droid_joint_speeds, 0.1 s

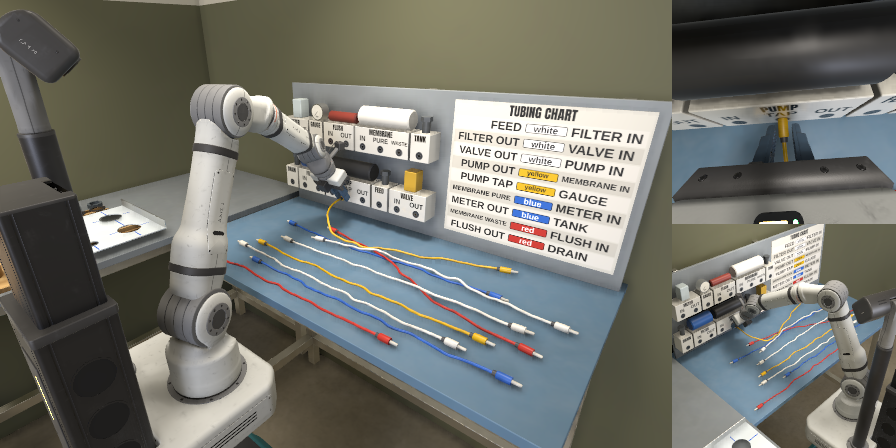R joints -16 18 102 -21 26 31, 673 136 93, 60 1 -80, 1 -100 -1, 22. Torso joints 280. Camera -255 -664 531, 68 61 -40, 66 -75 -2

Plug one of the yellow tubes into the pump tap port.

[-0.02, -0.02, -0.01, 0.00, 0.03, 0.01, 0.74, 0.000]
